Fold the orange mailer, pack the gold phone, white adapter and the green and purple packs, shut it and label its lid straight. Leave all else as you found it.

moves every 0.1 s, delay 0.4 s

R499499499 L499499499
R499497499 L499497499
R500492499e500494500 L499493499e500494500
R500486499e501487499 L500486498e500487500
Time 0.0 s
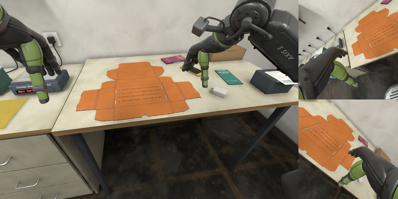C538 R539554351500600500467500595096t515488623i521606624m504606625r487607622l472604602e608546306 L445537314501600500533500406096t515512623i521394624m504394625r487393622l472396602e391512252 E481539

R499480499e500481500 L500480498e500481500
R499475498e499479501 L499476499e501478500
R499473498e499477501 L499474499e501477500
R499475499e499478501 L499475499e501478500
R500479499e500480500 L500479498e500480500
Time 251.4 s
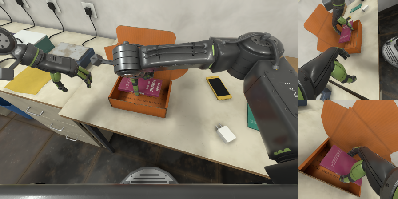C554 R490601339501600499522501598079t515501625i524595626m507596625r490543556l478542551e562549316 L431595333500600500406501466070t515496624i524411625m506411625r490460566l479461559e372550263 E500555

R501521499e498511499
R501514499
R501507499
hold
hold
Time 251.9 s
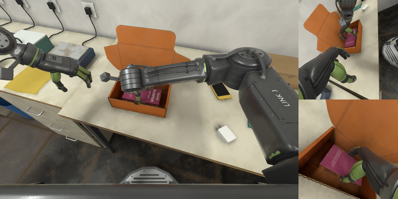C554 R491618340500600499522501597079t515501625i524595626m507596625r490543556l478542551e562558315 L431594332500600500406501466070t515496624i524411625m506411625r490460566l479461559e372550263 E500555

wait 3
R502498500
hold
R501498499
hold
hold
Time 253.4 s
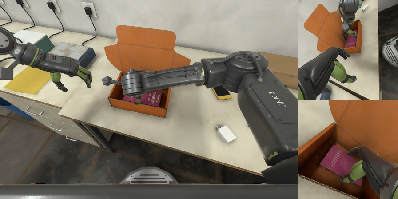C554 R491621340500600499522501597079t515501625i524595626m507596625r490543556l478542551e562560315 L431594333500600500406501466070t515496624i524411625m506411625r490460566l479461559e372550263 E500555

R501499499
hold
R501499499
hold
hold
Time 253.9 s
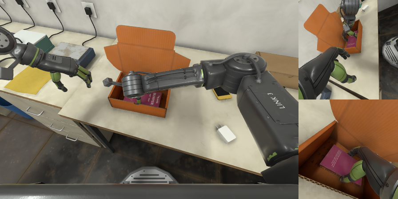C554 R491622340500600499522501597079t515501625i524595626m507596625r490543556l478542551e562561315 L431594333500600500406501466070t515496624i524411625m506411625r490460566l479461559e372550263 E500555

hold
Rt500509500i499495500m500496500
Rt500501500i500499500m500499500
Rt500498500i500502500m500502500
Rt500497500i500504500m500504500
Rt500494500i500506500m500507500r500499501l500499501
Rt500493499i500504500m500507500r500499502
Ri500503500m500504500r500498506l501498505
Rm500501500r500499504l501499504
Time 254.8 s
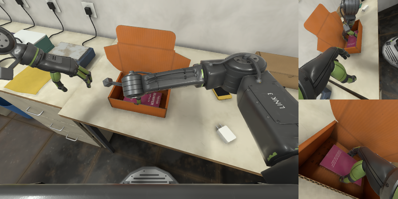C554 R491622340500600499522501597083t515499625i524597625m507597625r490543556l478542551e562561315 L431594333500600500406501466070t515496624i524411625m506411625r490460566l479461559e372550263 E500555

Rt500499500m500499500r500497504l501498504
Rr500499505l501498503
Rl501499503
hold
hold
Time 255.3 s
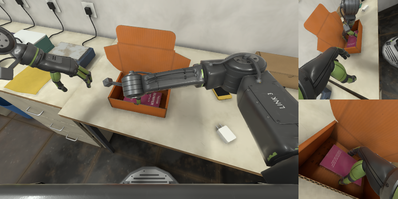C554 R491622340500600499522501597096t515492624i524603625m507604625r490541561l479540555e562561315 L431594333500600500406501466070t515496624i524411625m506411625r490460566l479461559e372550263 E500555

R501493499r500500501l500501501
R501485498
R500468497
R501454496
R504449495500501500500e502472502
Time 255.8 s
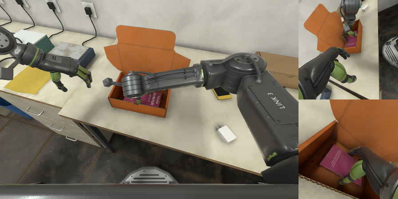C554 R491622340500600499522501597096t515491624i524603625m507603625r490540565l479538558e562561315 L431594333500600500406501466070t515496624i524411625m506411625r490460566l479461559e372550263 E500555

R510455493500503500500t500501500i500499500m500499500e506472501
R522468490500506500500e514467498
R535481487500510501500e522463495
R545491485500513500500e528463492
R550496484500515500500e529466489
